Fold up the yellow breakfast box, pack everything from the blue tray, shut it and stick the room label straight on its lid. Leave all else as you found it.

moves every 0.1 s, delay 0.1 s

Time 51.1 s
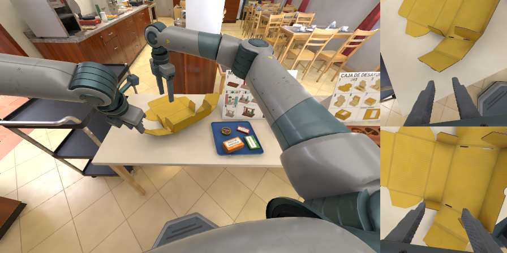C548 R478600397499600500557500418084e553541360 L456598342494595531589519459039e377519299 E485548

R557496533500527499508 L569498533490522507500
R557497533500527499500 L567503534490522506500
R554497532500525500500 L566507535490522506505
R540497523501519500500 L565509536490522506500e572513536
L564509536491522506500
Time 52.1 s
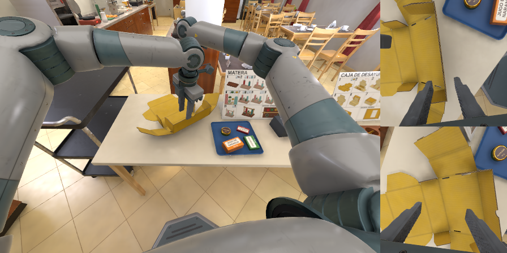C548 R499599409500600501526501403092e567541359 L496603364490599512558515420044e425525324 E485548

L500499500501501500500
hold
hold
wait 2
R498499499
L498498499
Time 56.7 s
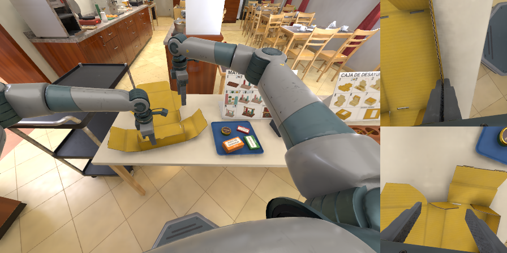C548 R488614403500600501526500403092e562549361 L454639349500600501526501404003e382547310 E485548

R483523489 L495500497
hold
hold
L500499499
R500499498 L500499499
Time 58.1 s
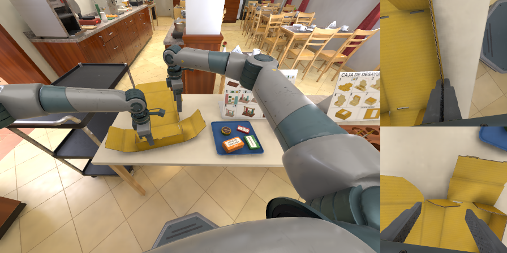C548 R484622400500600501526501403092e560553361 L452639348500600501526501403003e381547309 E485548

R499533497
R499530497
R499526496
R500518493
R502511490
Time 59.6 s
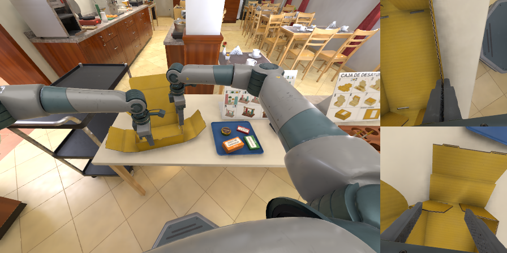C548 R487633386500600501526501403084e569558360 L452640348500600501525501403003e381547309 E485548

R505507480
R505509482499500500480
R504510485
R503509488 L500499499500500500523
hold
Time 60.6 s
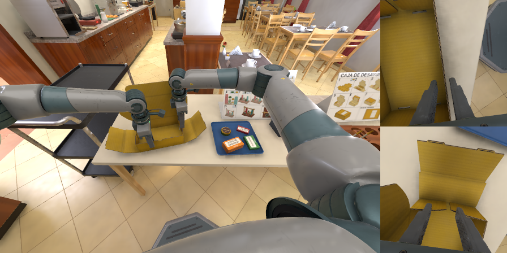C548 R489635379499600502525502403050e572560360 L452639348500600500525500403026e381547310 E485548

L501457499
hold
hold
L500496500
hold
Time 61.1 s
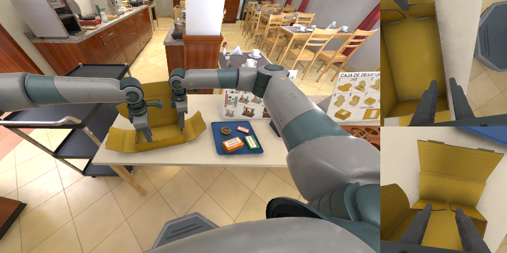C548 R489635380499600502525502403050e572560360 L452628348500600500525500403026e380541308 E485548

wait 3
L501499500
hold
L501500500
L501500500
hold
hold
L492489499500492500497
L482478498499484499496
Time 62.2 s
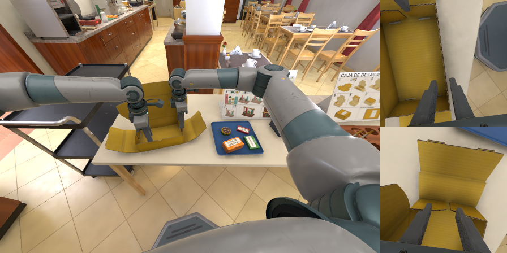C548 R489635379499600502525502403050e572560360 L452628349500600500526500404023e380541308 E485548

L473472498499478499500e479483481
L467474498499476498500
L463481499499475499500
L459487500499475499495
L457492501499475499500
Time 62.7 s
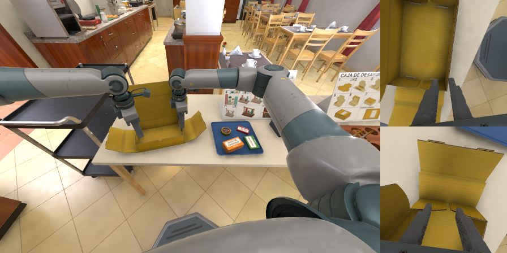C548 R489635380499600502525502403050e572560360 L440619348502600500555499416017e371536300 E485548

L455494501499475499500
L455495502499475499500e476501475
L454496502499475499496e478499475
L454497502499475499500
L455498502499475499500
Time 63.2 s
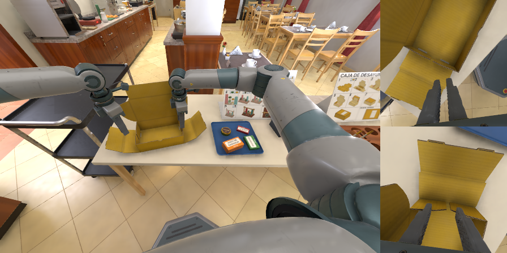C548 R489635380499600502525502403050e572560360 L420617349504600499581496442013e361535290 E485548

L455499502499475499500
L455500503499475499496
L455501503499475499500
L455503503499475499500
L458507503500475499500e488505483
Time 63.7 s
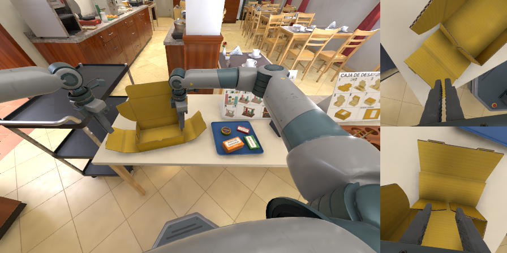C548 R489634380499600502525502403050e572560360 L405617351506600499595494469007e354537281 E485548

L460511503500475499500
L466516503500475499500
L470522503499475499493
L477529502499475499500
L482534501499475500500
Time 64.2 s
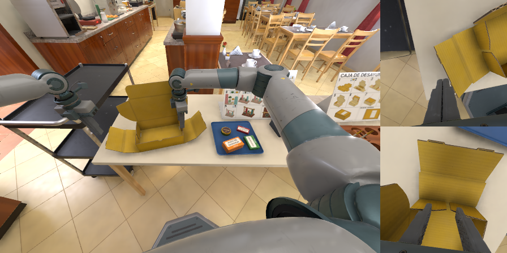C548 R489635380499600502525502403050e572560360 L391624352508600501600492502000e350541275 E485548

L488535501500478500500
L492530500500482500500
L496521500500488500500
Le501503502
hold
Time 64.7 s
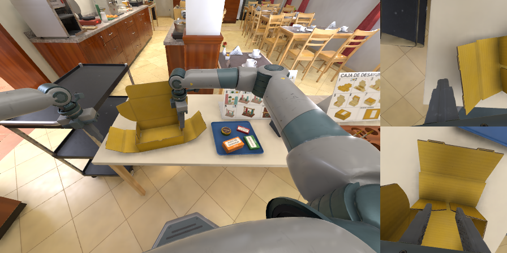C548 R489635380499600502525502403050e572560360 L387635352508600502596492525000e350546275 E485548

hold
hold
hold
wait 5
L503519500501501498500
L508537501501502495500
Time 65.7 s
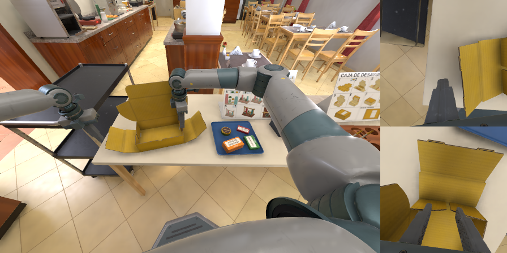C548 R489634380499600502525502403050e572560360 L387636352508600502596491525000e350546275 E485548

L521542504503502489500
L536532508504501483500e501529502
L549517511506500478500e501528501
L554506512506500476510e501525500
L545493511507500476509
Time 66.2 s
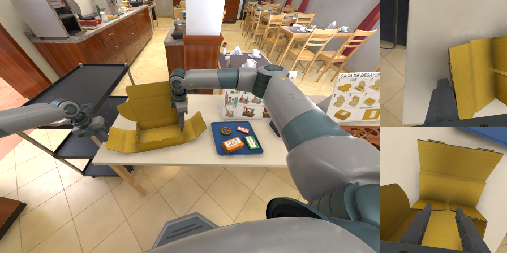C548 R489635380499600502525502403050e572560360 L400649355529595507593470523005e350558276 E485548

L531481508506500478500
L516480504505499484500
hold
hold
L503497500
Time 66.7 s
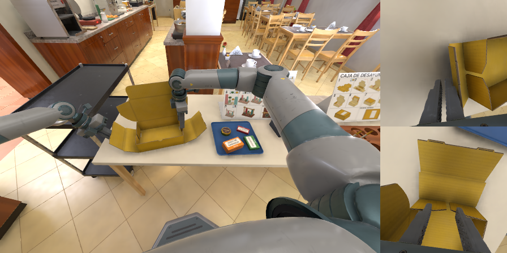C548 R489635380499600502525502403050e572560360 L408644357548587512584451521008e348561272 E485548

hold
L501499500
hold
hold
hold
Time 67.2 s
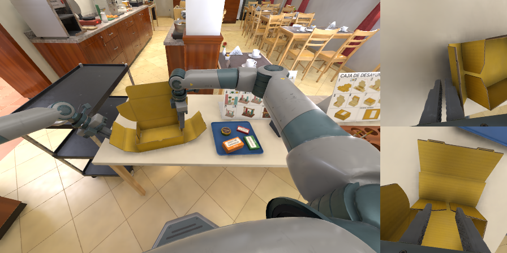C548 R489635380499600502525502403050e572560360 L408643357548587512584450521008e348561272 E485548

L509492501502501492508
L516484503504501485516
L524480505505500478500
L528479507506500476506
L531482508506500477500
L530485508506500479500e503523499
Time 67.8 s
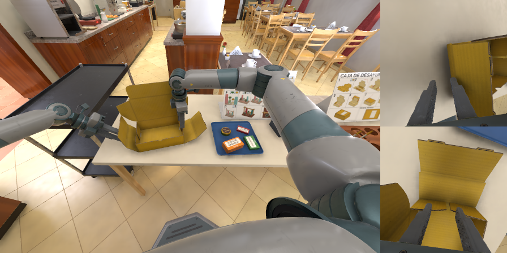C548 R489635380499600502525502403050e572560360 L415638359565574516572433518029e347569268 E485548

L522489506504499485500e503516501
hold
hold
hold
hold
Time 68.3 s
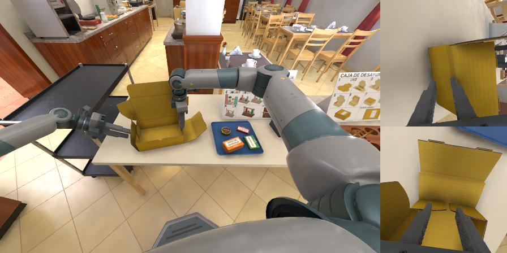C548 R489635380500600502525502403050e572560360 L421635360576562519560421515029e347572268 E485548

R497507496 L505498501
R494507495 L510497502
R492507495 L513496503
R492508495 L515496503
R493508495 L515497503
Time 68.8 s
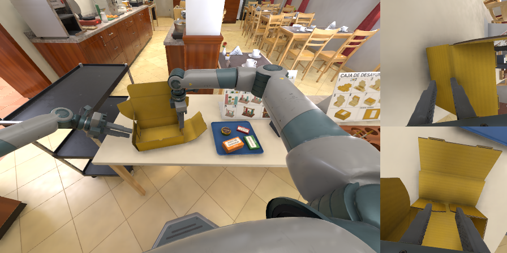C548 R487635379500600502525502403050e571560360 L424634361576562519560421515029e348572269 E485548

R494508496 L515498503
L512499502
R498508496
hold
hold
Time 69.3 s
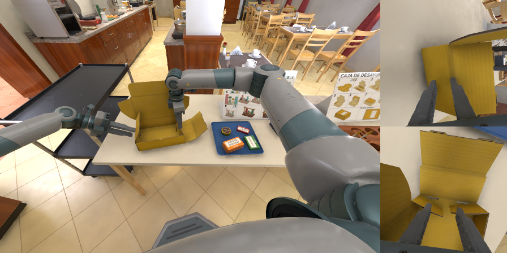C548 R486635379500600502525502403051e570560361 L427634362576562519560421515028e349572271 E485548

L498502499
L490503497
L484503495
L480499495500500500503
L482495495
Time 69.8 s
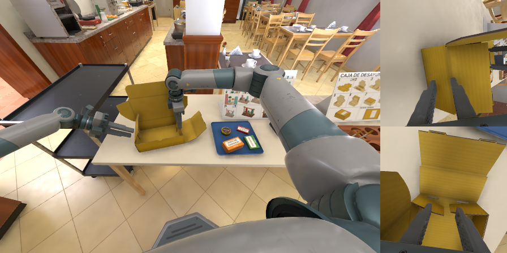C548 R485635379499600502525502403050e569560361 L423634361576562519560421515033e348572268 E485548

L488492496
L496490498
L502490500
L504493500
hold
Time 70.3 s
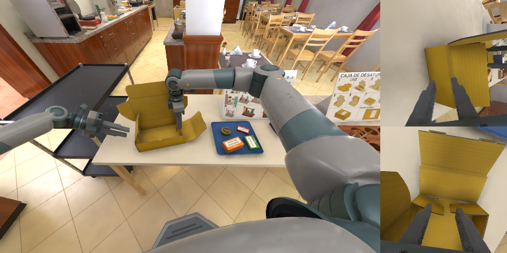C548 R485635379499600502525502403050e569560361 L420631360576562519560421515032e347571267 E485548

hold
hold
L511499502500500500504e503497507
L520499505500500500506
L526501506500500501500
L526504506499500503505
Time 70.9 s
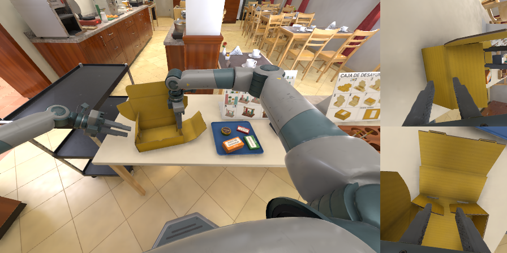C548 R486635379499600502525502403050e569560361 L424631361577561519560421515038e348570269 E485548

L524505505498500508500
L521506504497500513500
L519506504496500519503
L516509503495500523500
L512510502494500525500e521462538
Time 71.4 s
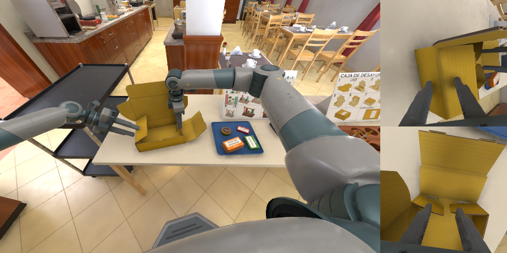C548 R486635379500600502525502403051e569560361 L432633363567572517570431518046e352564278 E485548

L507512501493500527500
L504513501493500527500
L503514500493500527494
L502515500493500527500
L500515500493500526489
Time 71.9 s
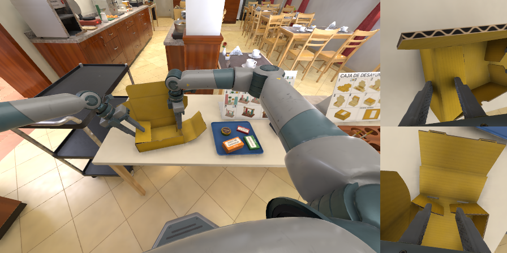C548 R485635379499600502525502403051e569560361 L433637364539592510589460522042e361550292 E485548

L501515500494500526500e542476540
L501514500494500524493
L500514499495500521500
L500512499496500516500
L500509499498500510500
